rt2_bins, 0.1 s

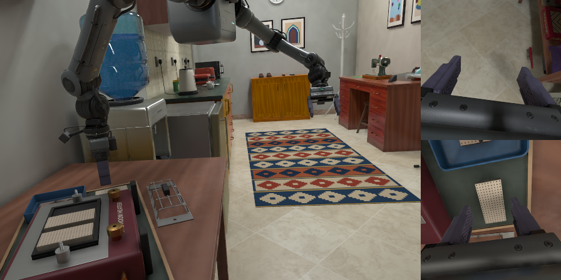R -176 -503 77, 0 0 -100, -64 77 0, 63. L 444 139 140, 14 -73 -67, -99 -17 -3, 94. Base. Camera 403 -1167 378, -33 91 -25, 94 32 -8

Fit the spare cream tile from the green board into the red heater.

0 129 129 128 128 128 128 84 128 128 128 128 128 128 0 128 128 128
